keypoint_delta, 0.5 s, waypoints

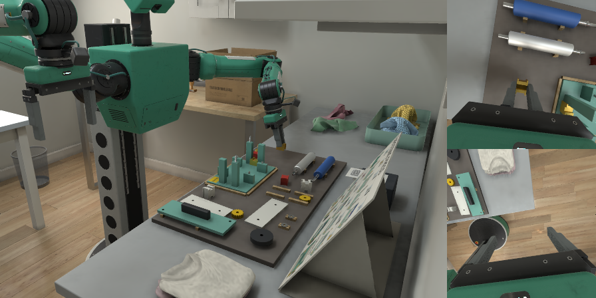R -313 212 685, 0 100 0, -51 0 -86, 110. L 226 468 1304, 24 96 -14, -51 0 -86, 23. Base. Camera 546, 0 36 93, 100 -1 0

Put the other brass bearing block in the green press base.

R500500500499500500499500500 L438419422512501518490501480 B500500500
